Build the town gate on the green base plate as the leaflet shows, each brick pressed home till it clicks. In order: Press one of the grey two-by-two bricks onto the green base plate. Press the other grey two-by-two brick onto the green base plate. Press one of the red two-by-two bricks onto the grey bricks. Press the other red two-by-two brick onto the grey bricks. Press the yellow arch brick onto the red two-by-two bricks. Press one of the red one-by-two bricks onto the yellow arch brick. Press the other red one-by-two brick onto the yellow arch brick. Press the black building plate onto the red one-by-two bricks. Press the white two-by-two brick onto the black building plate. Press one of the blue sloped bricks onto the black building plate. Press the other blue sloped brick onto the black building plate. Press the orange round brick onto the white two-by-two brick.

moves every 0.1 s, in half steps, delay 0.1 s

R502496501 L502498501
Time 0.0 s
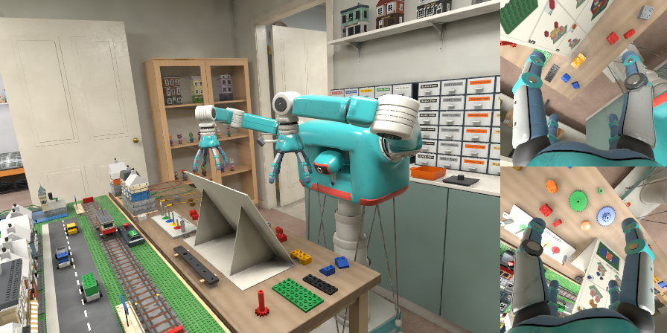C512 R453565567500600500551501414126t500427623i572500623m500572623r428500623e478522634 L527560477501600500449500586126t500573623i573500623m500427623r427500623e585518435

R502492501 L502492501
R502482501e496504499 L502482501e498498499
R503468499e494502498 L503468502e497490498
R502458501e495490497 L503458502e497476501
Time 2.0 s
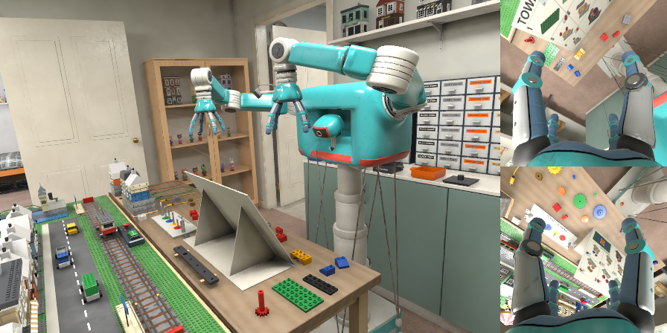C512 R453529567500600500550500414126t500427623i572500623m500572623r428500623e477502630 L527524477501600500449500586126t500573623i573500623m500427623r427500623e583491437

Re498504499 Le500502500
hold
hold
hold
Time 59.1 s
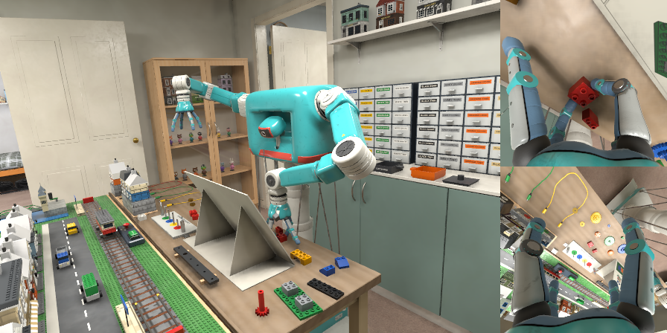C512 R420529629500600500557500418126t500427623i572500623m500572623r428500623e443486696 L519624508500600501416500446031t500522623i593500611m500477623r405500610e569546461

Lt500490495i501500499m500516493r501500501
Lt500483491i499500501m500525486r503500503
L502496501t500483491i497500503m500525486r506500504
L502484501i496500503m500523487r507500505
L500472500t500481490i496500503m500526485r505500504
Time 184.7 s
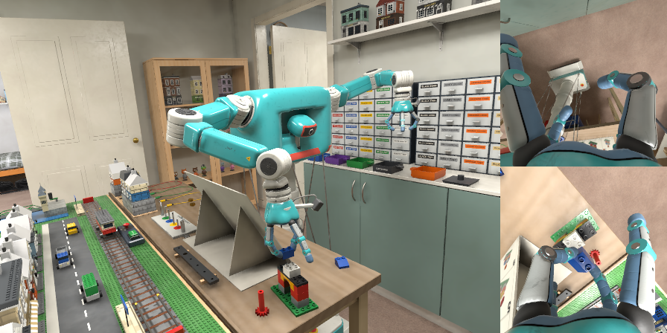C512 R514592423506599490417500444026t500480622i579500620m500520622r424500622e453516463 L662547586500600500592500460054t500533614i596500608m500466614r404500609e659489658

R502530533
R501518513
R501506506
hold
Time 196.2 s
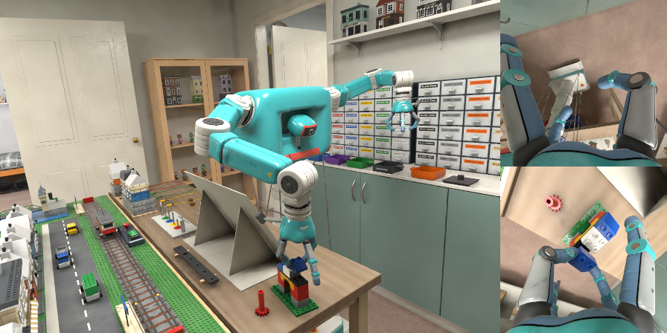C512 R520598417496599512591498542025t500481622i576500622m500519622r424500622e472524459 L662547586500600500592500460054t500533614i596500608m500466614r404500609e659489658

hold
hold
R502502501499500502500
R503510502
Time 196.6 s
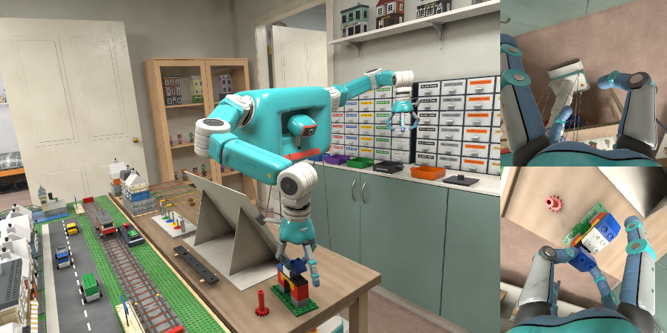C512 R520598417496599512591499542025t500481622i576500622m500519622r424500622e472524459 L662547586500600500592500460054t500533614i596500608m500466614r404500609e659489658

R503516502
R500522500
R499520502
R497512505
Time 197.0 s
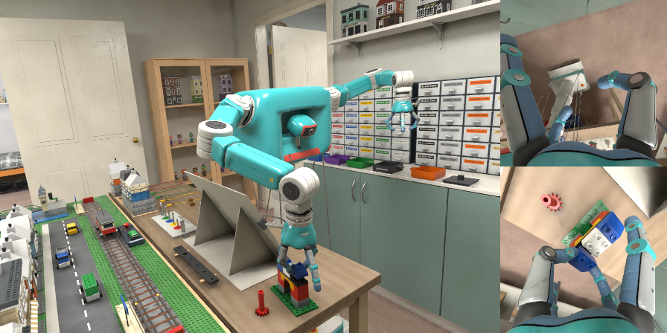C512 R520602417495599512591499542025t500481622i576500622m500519622r424500622e474526459 L662547586500600500592500460054t500533614i596500608m500466614r404500609e659489658

R497506505
R498506503
R499510502
R499514502
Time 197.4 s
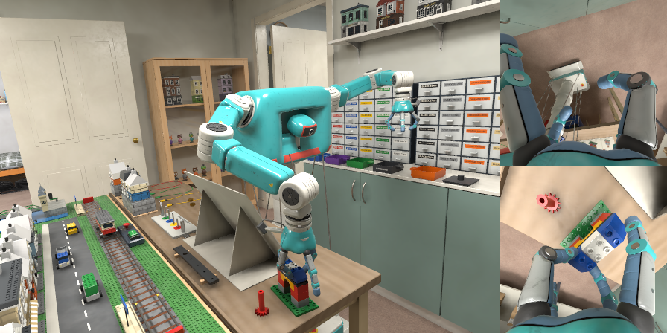C512 R520604418495599512591499542025t500481622i576500622m500519622r424500622e474528460 L662547586500600500592500460054t500533614i596500608m500466614r404500609e659489658

R499518502
R500520500
R499518502
R499518502
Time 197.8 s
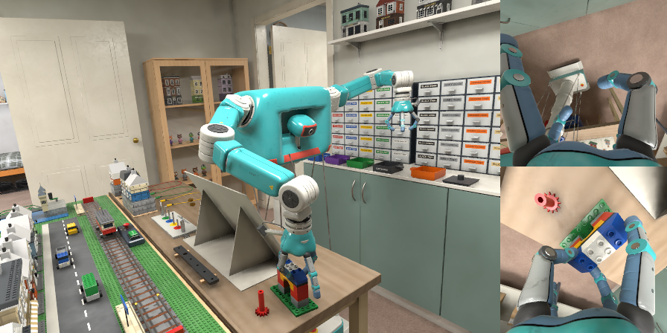C512 R520606418495599511591500542025t500481621i576500622m500519621r424500622e475529460 L662547586500600500592499460054t500533614i596500608m500466614r404500609e659489658

hold
hold
R499520502
R499522502
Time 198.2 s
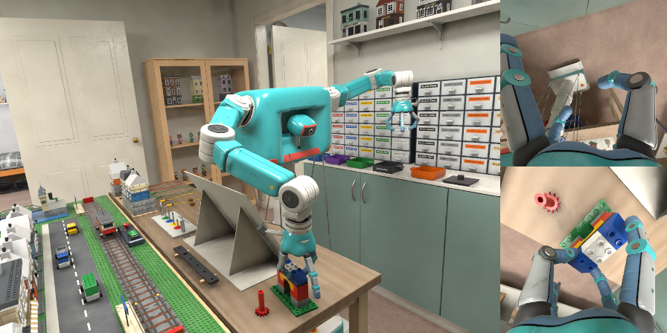C512 R520606418495599511591500542025t500481621i576500622m500519621r424500622e475529460 L662547586500600500592499460054t500533614i596500608m500466614r404500609e659489658

hold
R499522502
hold
hold
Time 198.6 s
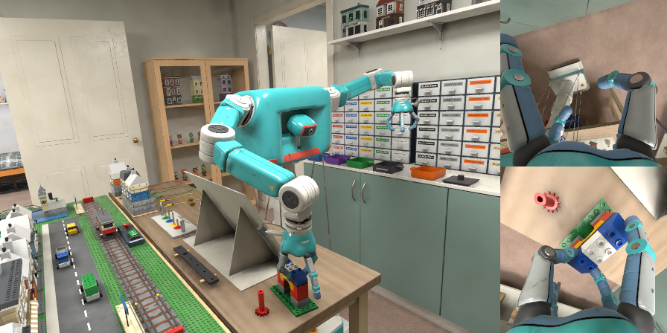C512 R520606418495599511591500542025t500481621i576500622m500519620r424500622e475529460 L662547586500600500592499460054t500533614i596500608m500466614r404500609e660489658

R499510502t500517492m500477488r501500500e500498500
R499502502t500506498m500491497e499492497
R499500502t500499500m500500501r499500500
R499498502t500498500m500501500r499500500
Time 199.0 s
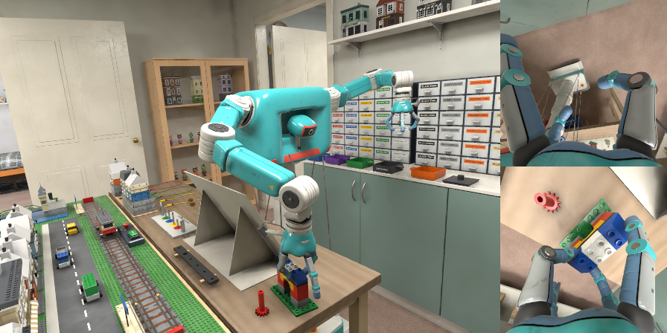C512 R520606418495599511591500542025t500480622i576500622m500519621r424500622e475528459 L662547586500600500592500460054t500533614i596500608m500466614r404500609e659489658

R499494502t500497500m500502500
R499486502t500501499m500499499
R498466499498498499500t500497500i501500499m500503500r499500499
R494446494497498498500t500487501i511500494m500514501r490500494
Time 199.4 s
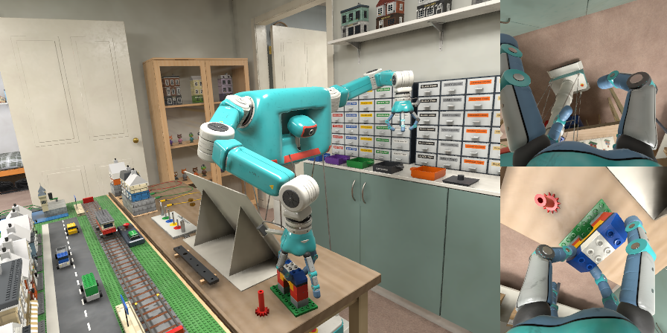C512 R520605418495599512591500542031t500477622i576500622m500522621r423500622e474527459 L662547586500600500592500460054t500533614i596500608m500466614r404500609e659489658

R489426483494498498500t500476501i512500494m500524501r486500492
R483412472492496497500t500472501i511500493m500529502r487500492
R479402462491496496500t500479500i510500493m500523501r490500493
R477400458491496496500t500488500i505500496m500514500
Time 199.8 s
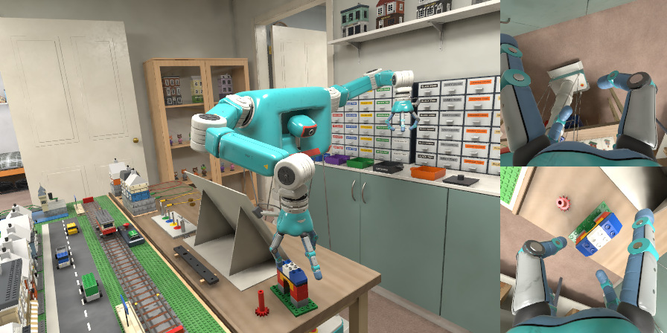C512 R518590414496600507590500544074t500455623i588500616m500542623r410500614e469519459 L662547586500600500592500460054t500533614i596500608m500466614r404500609e659489658

R477402458493496496500i505500496
R479412462493496496500i504500497r497500497
R484432470i504500496
R487454480497500501500m500501500r498500498
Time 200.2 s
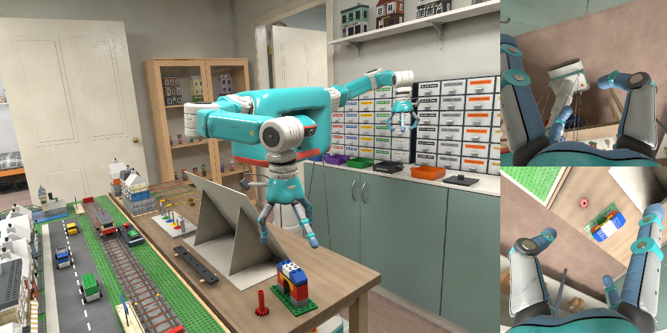C512 R514570405500600501588499547099t500444623i593500611m500556623r406500610e466511459 L662547586500600500592500460054t500533614i596500608m500466614r404500609e659489658

R494474491i503500497r498500498
Rr498500498
R500498500498500499500i503500497
R500498500i503500497r498500498
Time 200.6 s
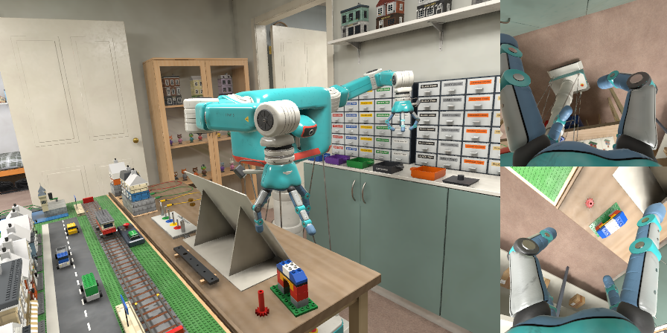C512 R512564402500600501588500547099t500443623i593500611m500556623r407500611e467508459 L662547586500600500592500460054t500533614i596500608m500466614r404500609e659489658

Rr498500498
Ri502500498r497500497
R499498502t500497500i499500500m500503500r499500499
Rt500492501i492500505m500508501r506500504
Rt500489501i486500509m500513501r514500509
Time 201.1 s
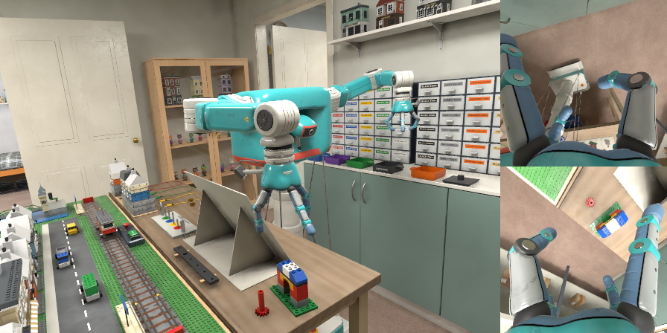C512 R512564402500600500588500547101t500443623i592500612m500557623r409500613e467508459 L662547586500600500592500460054t500533614i596500608m500466614r404500609e659489658

Rt500488499i484500508m500513499r516500508
Rt500492499m500508499
Rr505500501
hold
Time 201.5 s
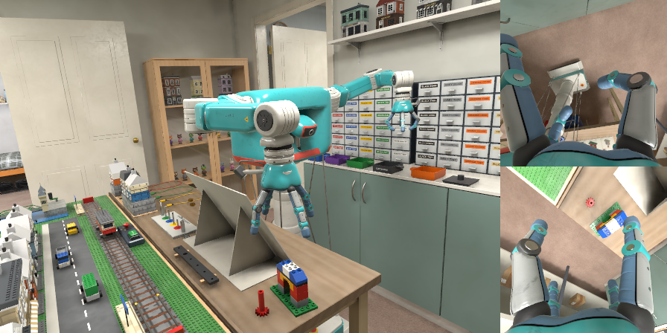C512 R512564402500600500588500547126t500429623i573500623m500571623r427500623e467508459 L662547586500600500592500460054t500533614i596500608m500466614r404500609e659489658

hold
hold
B500500497
B500500491
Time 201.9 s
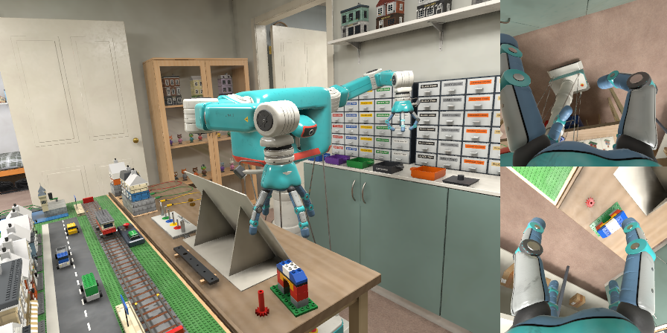C512 R512564402500600500588500547126t500427623i572500623m500573623r427500623e467508459 L662547586500600500592500460054t500533614i596500608m500466614r404500609e659489658

B500500482
B500500475
R495496504 B500499469
L498498499 B500498463
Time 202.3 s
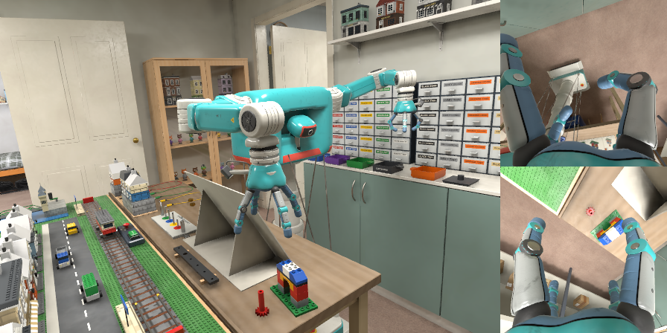C512 R505564403500600500590500543126t500427623i573500623m500573623r427500623e462508462 L662547581500600500590500456054t500533614i596500608m500466614r404500609e663489653

R498498499 B500497458
B500496452
B501495446
R499498502 B501493441
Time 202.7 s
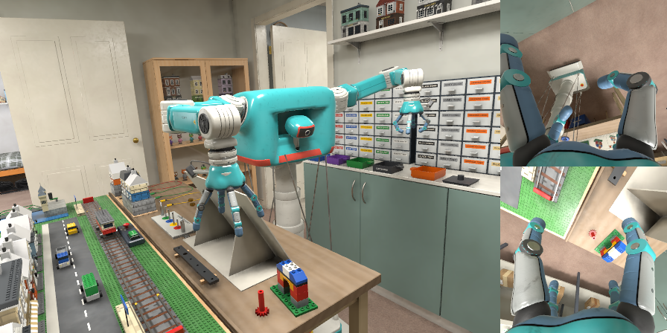C512 R479564410500600500596500530126t500427623i573500623m500573623r427500623e448508472 L661547563500600500583500444054t500533614i596500608m500466614r404500609e671489637

B500492438
B500490434
R499498502e500492500 L500498500500502500500e501500498 B501488430
R497498501 B501486426
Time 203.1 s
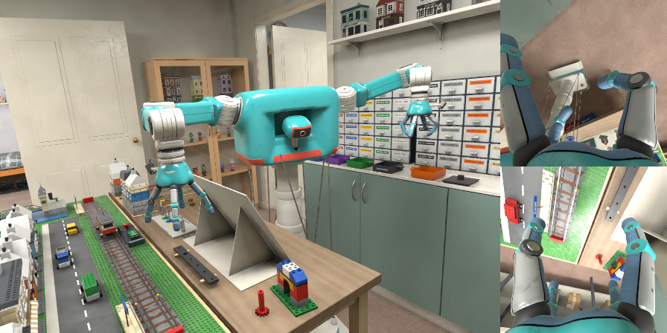C512 R448564425500600500599500511126t500427623i573500623m500573623r427500623e430508491 L656547539500600500570500429054t500533614i596500608m500466614r404500609e680489611

B501484425
B502481422
B503479420
L497496498 B504477421
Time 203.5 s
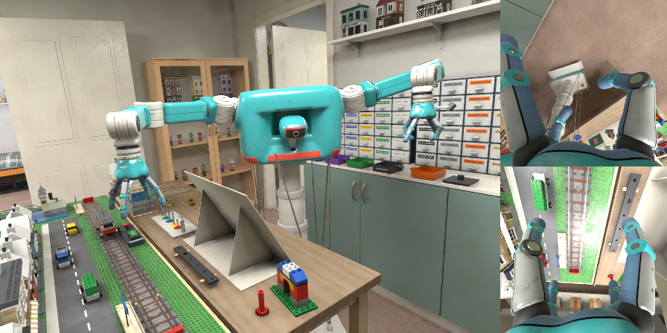C512 R414563450500600500599500487126t500427623i573500623m500573623r427500623e412507518 L643547512500600500551500414054t500533614i596500608m500466614r404500609e684489577

B504475422
B504473426
R500498500 B504470431
B503467432
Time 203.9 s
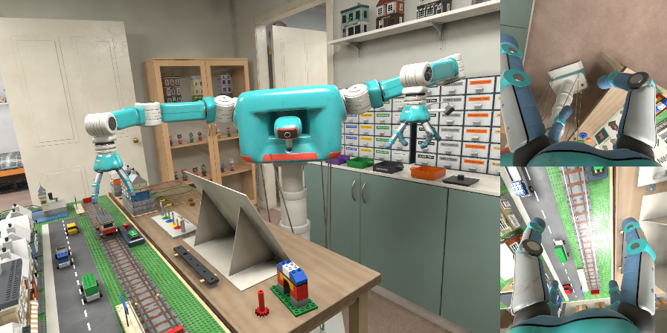C512 R385563485500600500592500461126t500427623i573500623m500573623r427500623e400507552 L622547485500600500526500404054t500533614i596500608m500466614r404500609e678489536

B502465432
B502463435
B503460440
B503458446
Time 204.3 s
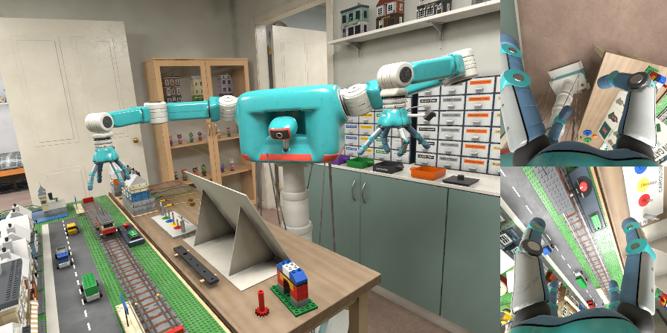C512 R366563524500600500580500440126t500427623i573500623m500573623r427500623e398507584 L596547465500600500502500400054t500533614i596500608m500466614r404500609e663489501

R499498497 L500500500 B501456450
B501453456
B501451460
B500449464
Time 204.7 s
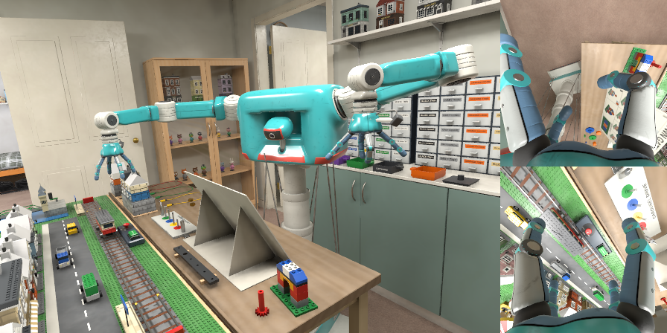C512 R358563552500600500568500427126t500427623i573500623m500573623r427500623e402507610 L574547454500600500484500401054t500533614i596500608m500466614r404500609e644489474

B499448470
R503496499 L503496502 B499446477
L502496501500498500500 B498444484
R499500497 L500498500 B498442489
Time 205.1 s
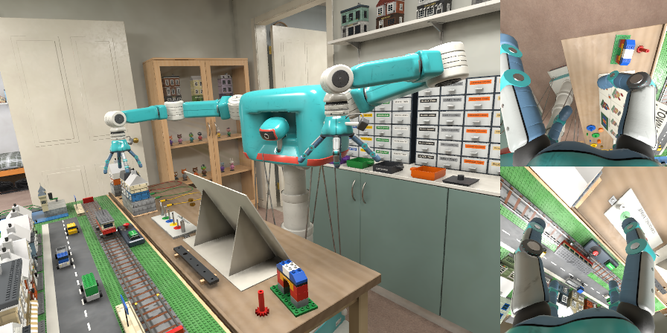C512 R356563580500600500555500416126t500427623i573500623m500573623r427500623e408507628 L553547447500600500468500405054t500533614i596500608m500466614r404500609e626489457

R502498497 B497442487
B497441493
B496440502
hold
